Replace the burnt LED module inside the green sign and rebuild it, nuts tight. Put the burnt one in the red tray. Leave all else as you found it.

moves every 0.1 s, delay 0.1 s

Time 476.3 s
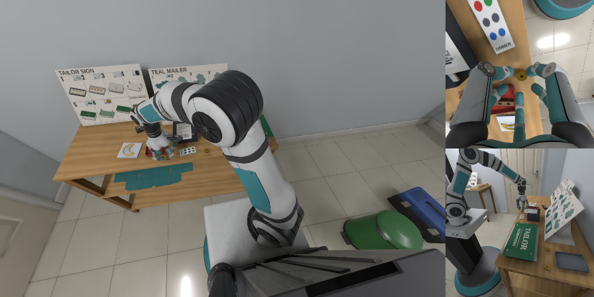C555 R430654354500600500416500446046t500469646i529491646m518525647r482525647l471490646e501540301 E489555

hold
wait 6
R502499499
hold
hold
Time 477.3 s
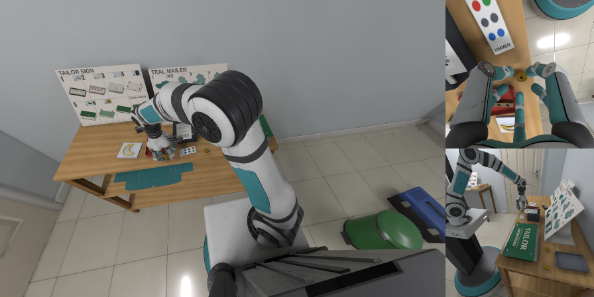C555 R430654354500600500416500446046t500469646i529491646m518525647r482525647l471490646e501540301 E489555

hold
R499506497
R498513496
R499516497
R500513498
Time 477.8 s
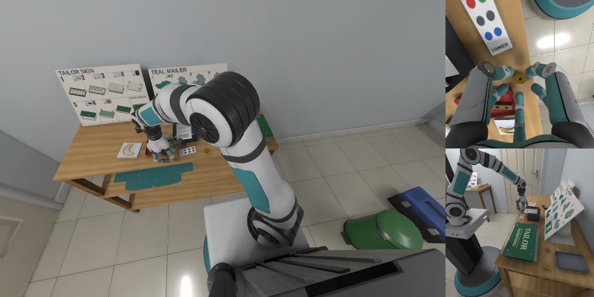C555 R429657353500600500415500447046t500469646i529491646m518525647r482525647l471490646e500541302 E489555

R501508499
hold
hold
hold
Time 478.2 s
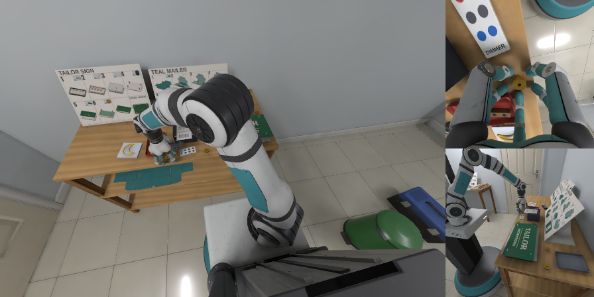C555 R429661353500600500416500447046t500469646i529491646m518525647r482525647l471490646e499542303 E489555

Rt500503500i497501500m498497500r502497500l503501500
R501499499500499501500t500504500i495501500m497496500r503496500l504501500
Rt500504500m497496500r503496500l505501500
R501498500500500500500t500504500i495502500m497496500r503496500l505502500
Rt500504500i495502500m497496500r503496500l505502500
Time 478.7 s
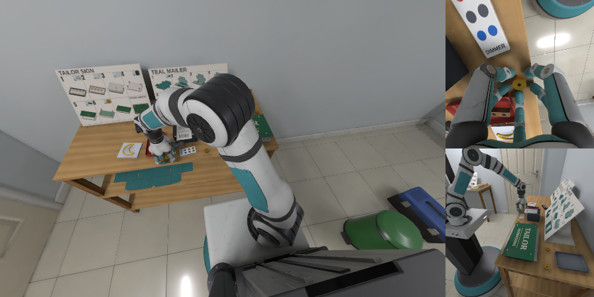C555 R429661353499600500416500446037t500473646i525492647m516521647r484521647l475491647e499542303 E489555

Rt500504500i495502500m497496500r503496500l505502500
R501499499t500504501i495502500m497496500r504496500l505502500
Rt500504501i495502500m497496500r504496500l505502500
Rt500505500i495502500m497496500r503495500l505502500
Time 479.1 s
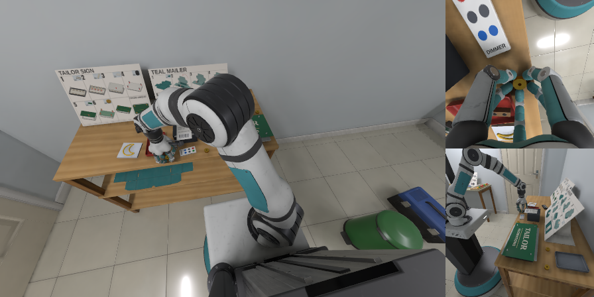C555 R429661353500600500416500446026t500478647i520494647m513517647r488517647l480494647e499542303 E489555

Rt500506500i499500500m496496500r501499500l501500500
Rt500502499i497501499m498498499r502497499l503501499
Rt500504497i492502496m496494496r505493496l508502496
Rt500507495i488504493m493490493r508489493l512504493
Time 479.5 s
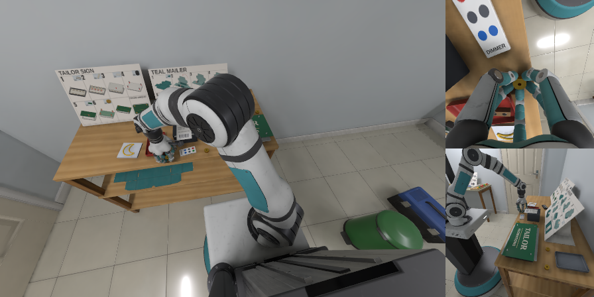C555 R429661353500600500416500446023t500481648i518494647m511515648r489515648l481494648e499542303 E489555

Rt500510495i486505492m492489492r509488492l514505492
hold
R501497499t500509496i487505493l513504493
R501491499m493490494l513503493
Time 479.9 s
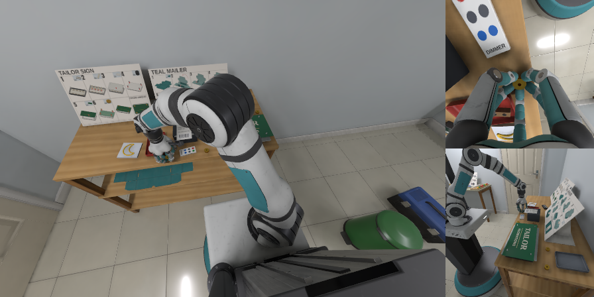C555 R429661353500600500416500446020t500481647i517494647m510515646r490514647l482495647e499542303 E489555

R501481499500499500500
R501468499500497500500
R502458500500495500500
R505461501500494500500
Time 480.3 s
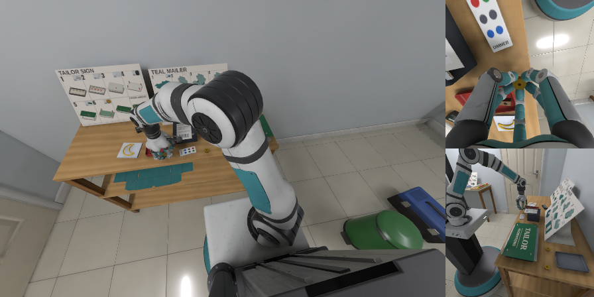C555 R429651353500600500418500443020t500481647i517494647m510515646r490514647l482495647e502540301 E489555

R510470502500494500500
R520482505500491500500
R531492508500486500500
R544497512500481500500
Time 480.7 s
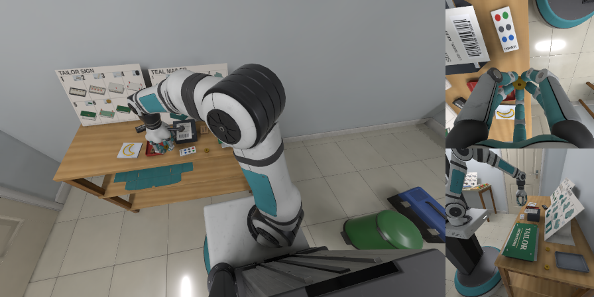C555 R437640355500600500428500431020t500481647i517494647m510515646r490514647l482495647e510535297 E489555

R553498515500478500500
R558499516500477500500
R558499516500476499500m494489493
R559499516500475499500
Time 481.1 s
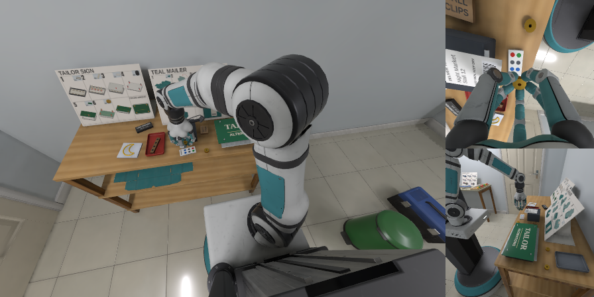C555 R458640361499600500451499413020t500481647i517494647m510515646r490514647l482495647e519532295 E489555

R559499516500475499500
R559499516501475499500
R558499515501475499500
R555499515500476500500
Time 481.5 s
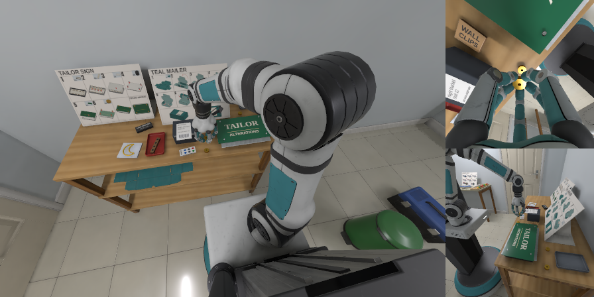C555 R486640369500600500491500400020t500481647i517494647m511514646r490514647l482495647e530529291 E489555

R551499514500479500500
R539499510501484499500
R524499506501490499500i488506493m494490494l513502493
R511499503500495499500
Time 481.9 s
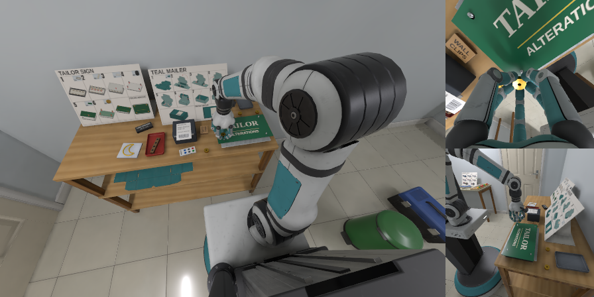C555 R502640373499600500514500401020t500481647i517494647m511514646r490514647l482495647e533528290 E489555

hold
R501499500
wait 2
R501499499
hold
